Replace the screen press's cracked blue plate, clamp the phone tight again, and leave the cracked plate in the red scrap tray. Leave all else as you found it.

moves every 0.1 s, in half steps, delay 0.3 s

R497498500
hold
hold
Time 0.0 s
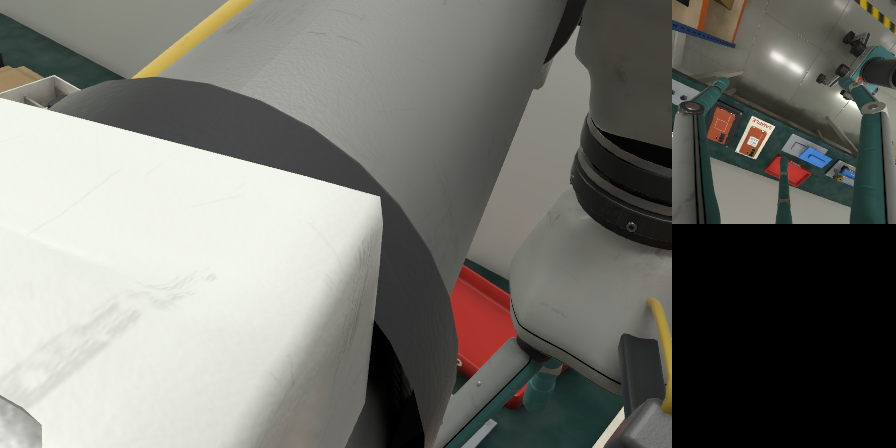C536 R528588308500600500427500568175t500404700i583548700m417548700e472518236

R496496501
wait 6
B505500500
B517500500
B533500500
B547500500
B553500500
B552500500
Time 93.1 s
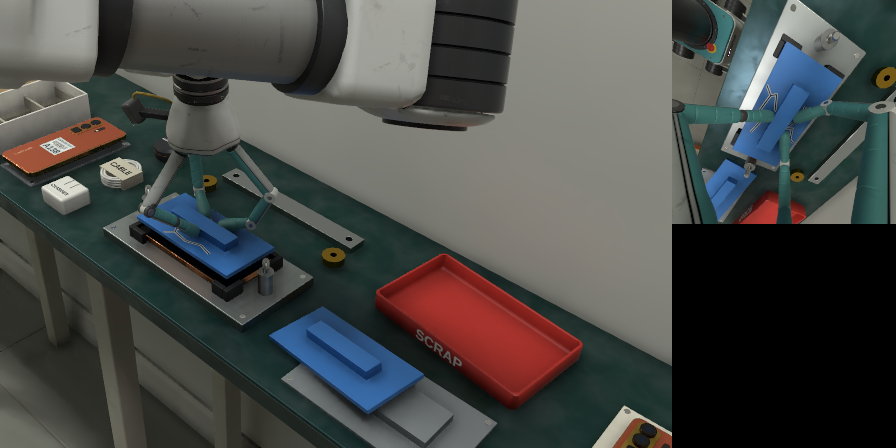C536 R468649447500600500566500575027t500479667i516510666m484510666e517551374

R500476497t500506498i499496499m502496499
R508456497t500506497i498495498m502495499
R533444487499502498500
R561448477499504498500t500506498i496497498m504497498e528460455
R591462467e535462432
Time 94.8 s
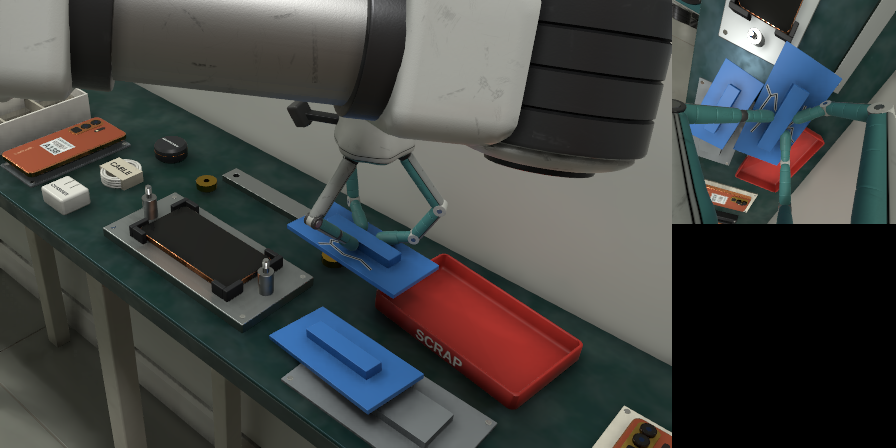C536 R518640430501600501571499570025t500480667i515511667m485511667e528539343

R598512463500504497500
R575528472
R551540480
R527544489
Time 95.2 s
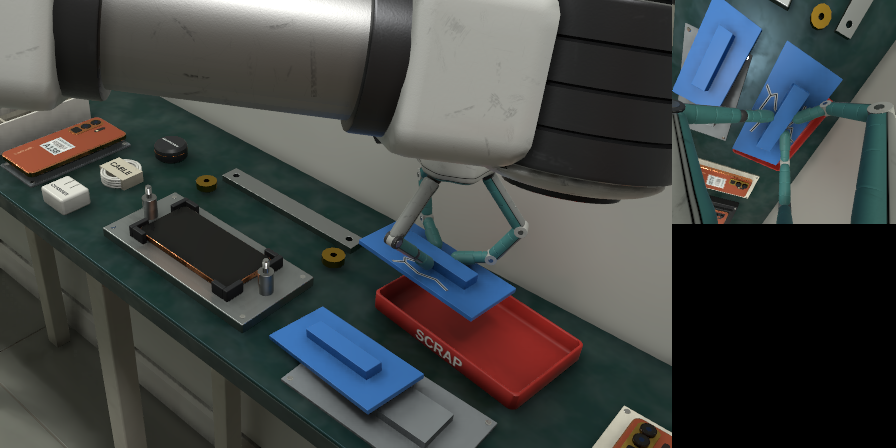C536 R538640423500600501573499568025t500479667i515510666m485510667e528538335

R512538496500502497500
R502524499
hold
R497500500500500500500
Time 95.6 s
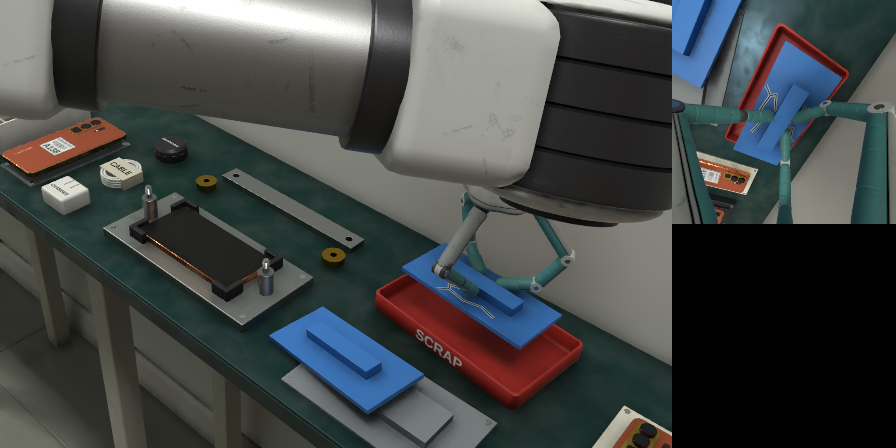C536 R549646419501600501574499567025t500479667i515510666m486511666e528540335

hold
hold
hold
R494508499500502497500
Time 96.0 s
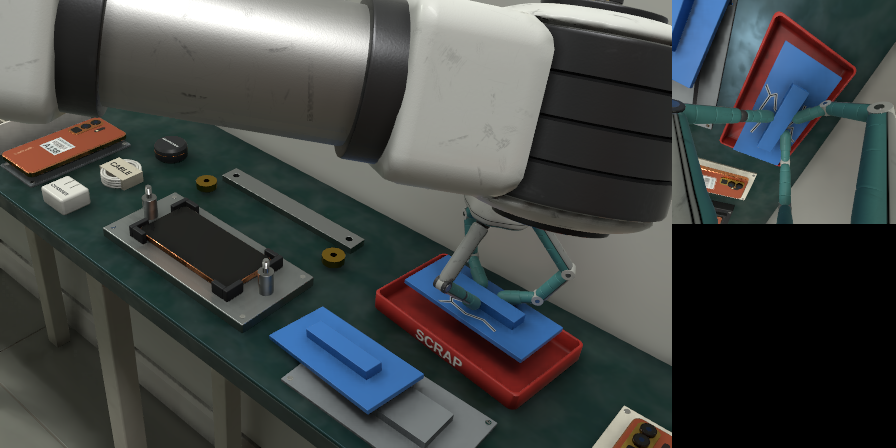C536 R550649419502600501574498567025t500479667i515510666m486511666e528542335

R493522498502504496500
R492534499
R493538498500504497500
R497534500500502497500
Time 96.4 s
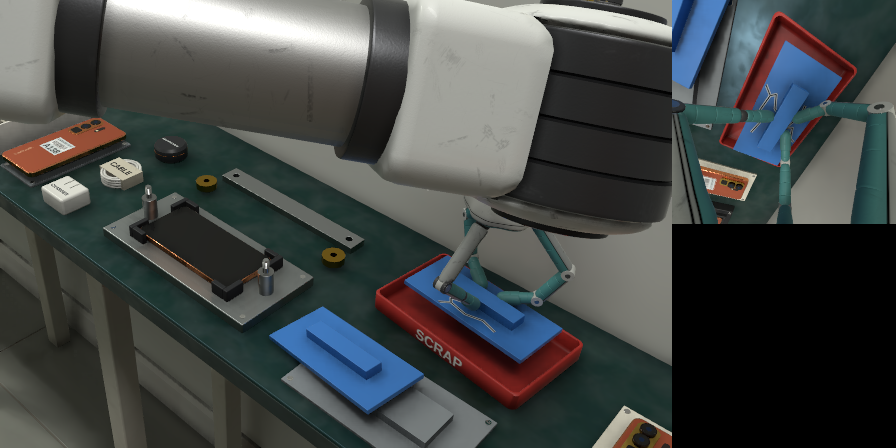C536 R550651419502600501575498566025t500479667i515510666m486511666e528543335

R497528500
hold
hold
Rt500505498i497497498m502496498
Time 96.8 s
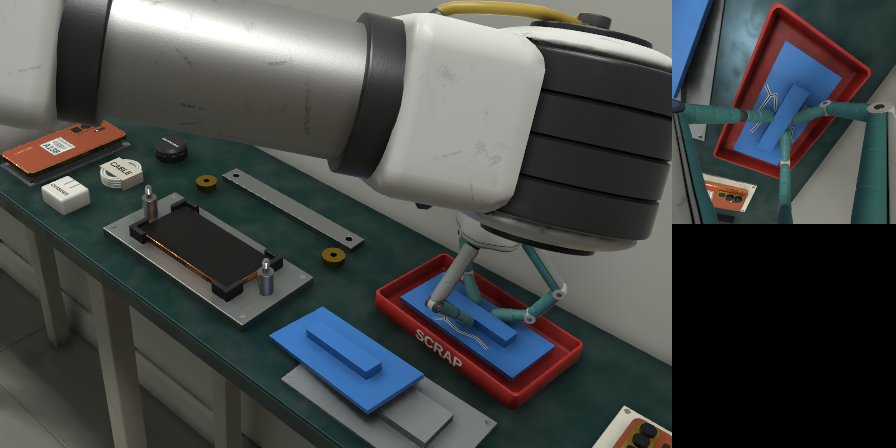C536 R549657419503600501576497565025t500479667i515510666m486511666e527545336

hold
hold
R497498500t500503499i499498499m501498499
Rt500499500i501500500m500500501
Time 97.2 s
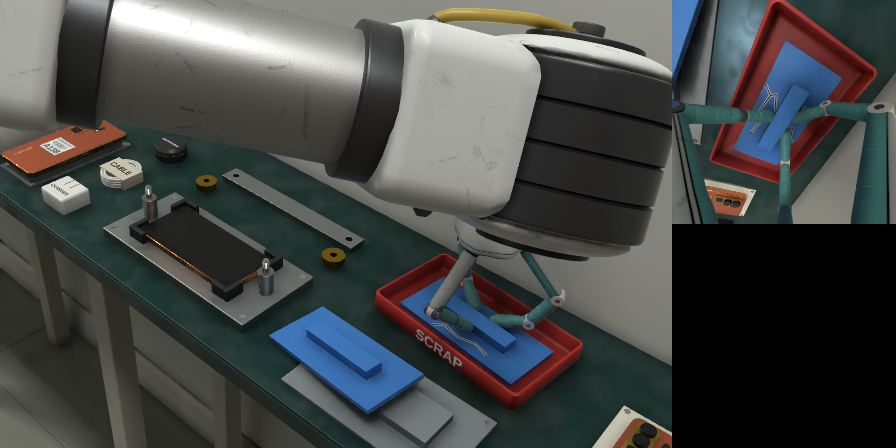C536 R549658419504600501576496565025t500479667i515510666m486511666e527546336

Rm499501500
Rt500498500i502501500m498501500
Rt500498500i502501500m498501500
Rt500498500i503501500m497501500
Ri503501500m497501500
Ri503501501m497501500
Ri502500501m497500500
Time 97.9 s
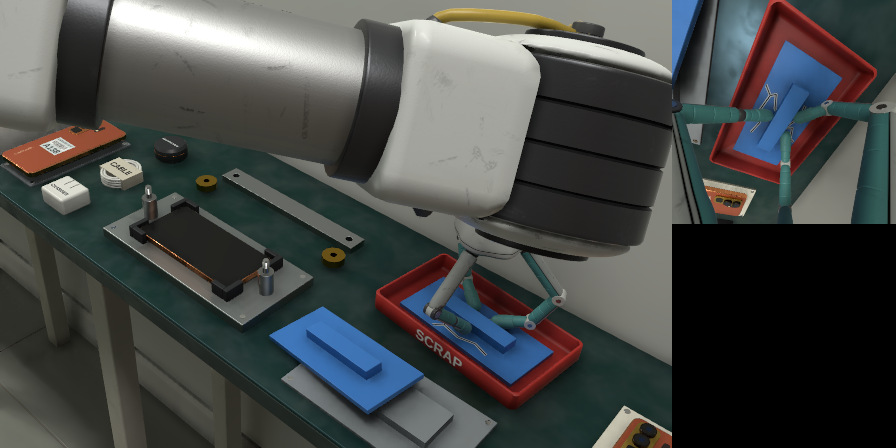C536 R549658419504600501576496565029t500477667i516512666m484512667e527547336

Rm498499501
Ri501500500
hold
hold
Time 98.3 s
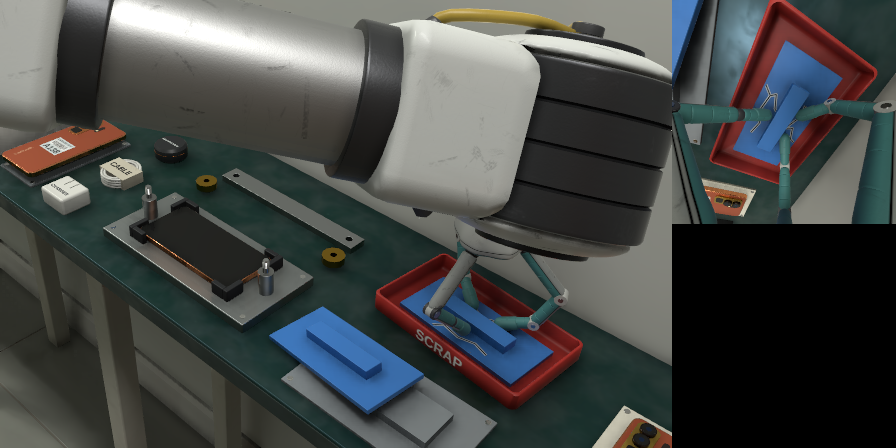C536 R549658419504600501576496565035t500476667i520512667m479512667e527547336

R497476500e503484498
R493454498
R479430493498500497500
R458420485495502497500t500497501i503501501m497502500
R427428476492502496500t500496501i504502501m496502500
R403446467491502495500t500497500i503501500
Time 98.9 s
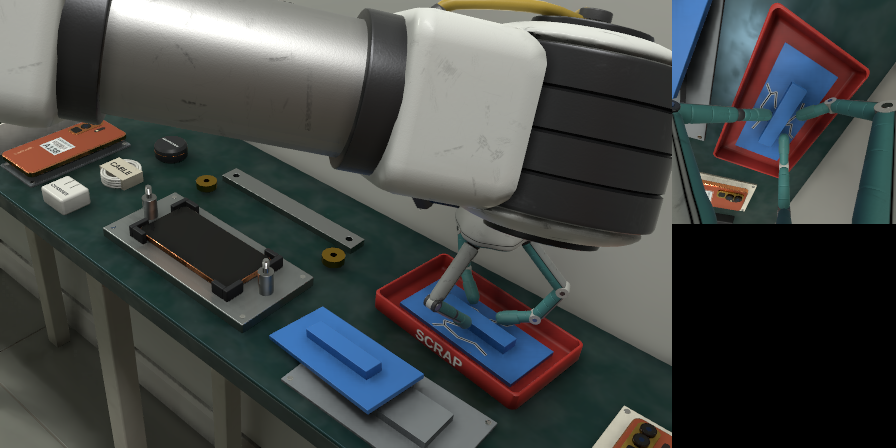C536 R549654419504600502576496565036t500476667i521513667m479512668e527545336

R384468459491502495500e500486472
R377484457491502495500
R383494458492502496500
R392498463492502496500
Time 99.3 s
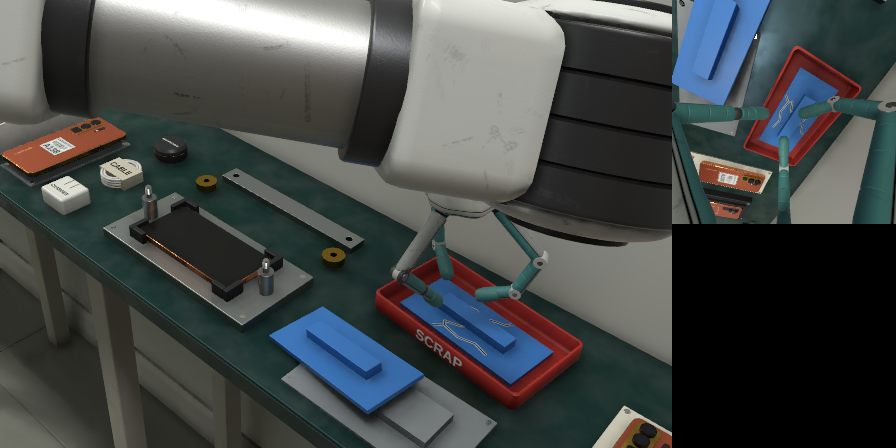C536 R538644414507600498576496565044t500472668i524514668m475514668e528540331

R407502466
R422506472493500498500
R444512481
R463516489
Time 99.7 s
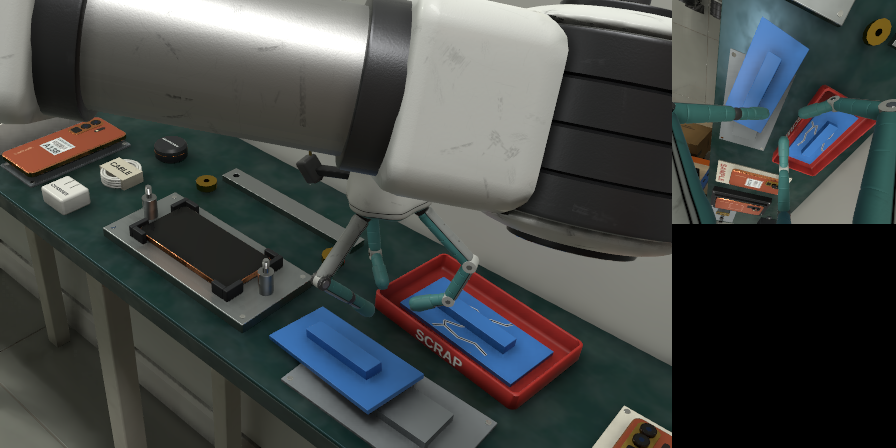C536 R520643408510599493577497564044t500472667i524514667m475514668e528540328

R479514496
hold
hold
hold
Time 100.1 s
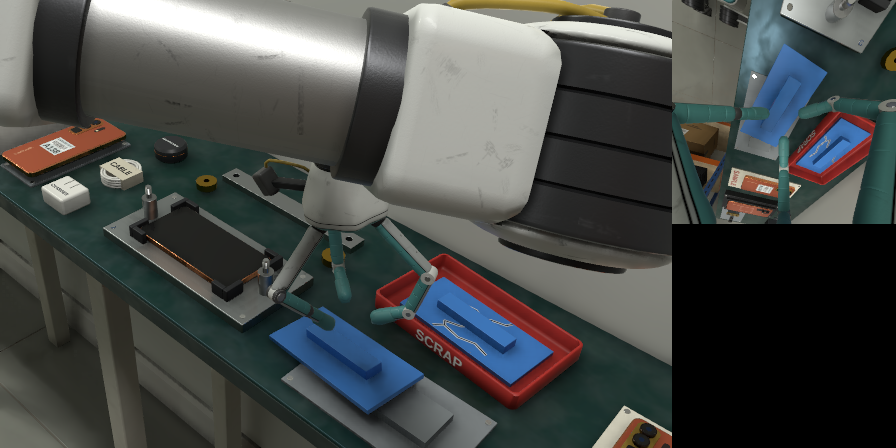C536 R511645404510599491577498564044t500472667i524514667m475514668e528542328

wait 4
R499512498499502498500e500502500
R499526496e499506506
R501538494
R501542494499500498500
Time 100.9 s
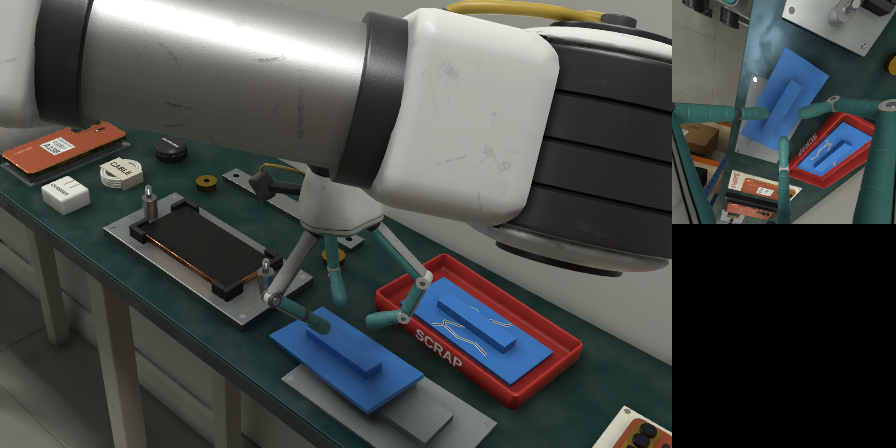C536 R510646404510599491577498564044t500472667i524514667m475514668e528543329

R502536496
R500530497
R499518498
hold
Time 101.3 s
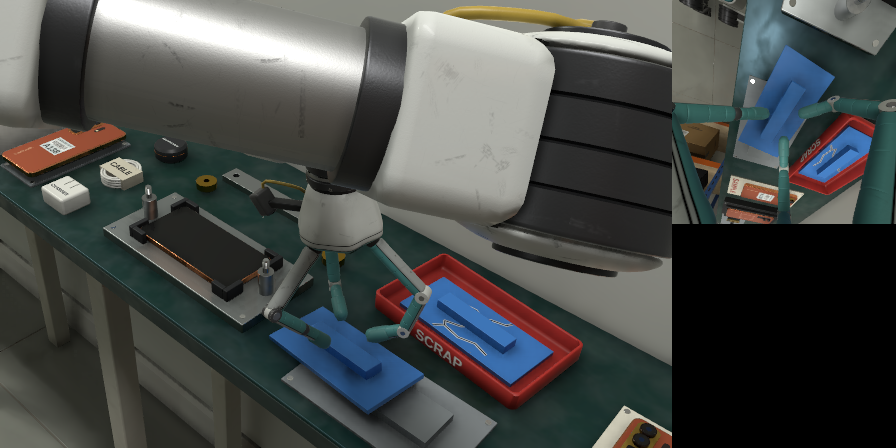C536 R511651403511599490577498563044t500472667i524514667m475514668e528544330

hold
Rt500503500i498499500m503499500
R497498500t500505500i496498500m505498500
Rt500505500i496498500m505497500
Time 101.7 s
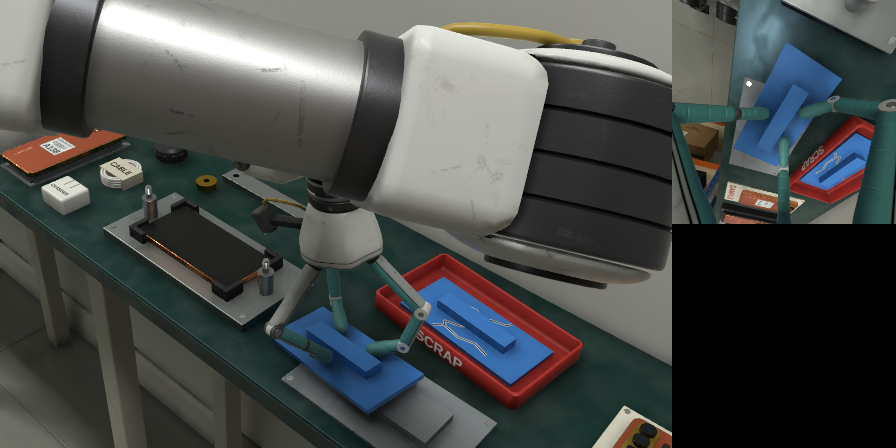C536 R511656403511599490577498564044t500472667i524514667m475514668e527546330

Rt500505500i496498500m504497500
Rt500501499i499499499m502499499
Rt500503498i496498498m504498498
Rt500504498i496497498m504497497
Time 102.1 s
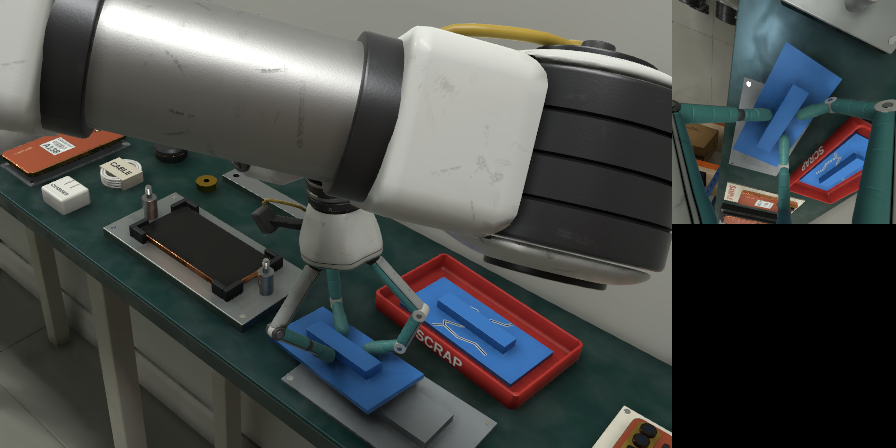C536 R511656403511599490577498564033t500477667i520512667m480512668e527546330

Ri496498499m504497498
Rt500504499i497498499
hold
Rt500504498
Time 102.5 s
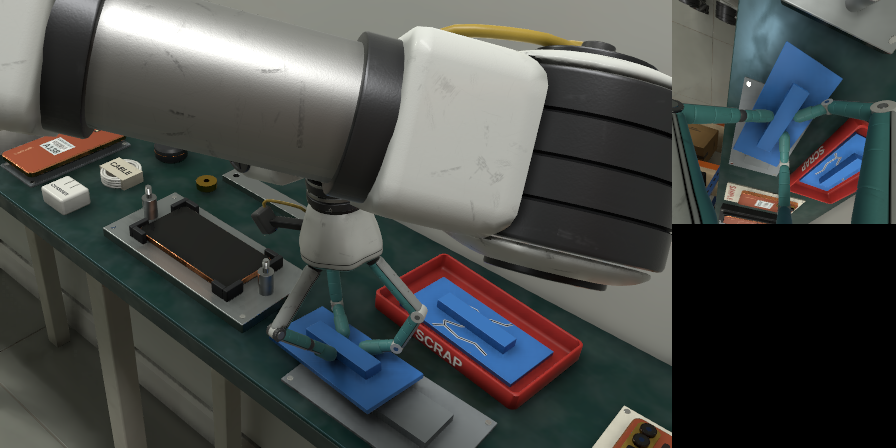C536 R511656403511599490577498564028t500479667i517510666m483510666e527546330

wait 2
R497494500
R497490500i499497499m501497499
R497484500
R497478500
R497474500
R497472500
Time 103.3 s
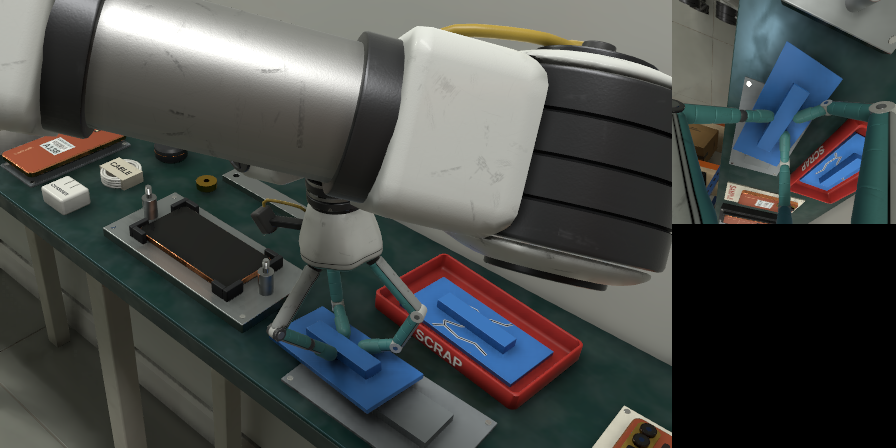C536 R511655403511599490577498564027t500479667i516511666m484511666e527546330

hold
hold
R497494500
hold
